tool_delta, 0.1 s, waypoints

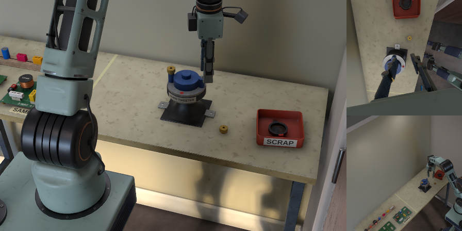R 71 753 1079, -1 100 0, 7 0 -100, 45. Base. Camera 944, -2 64 76, 100 2 0

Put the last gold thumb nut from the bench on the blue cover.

R527523513500501452500 B500500500
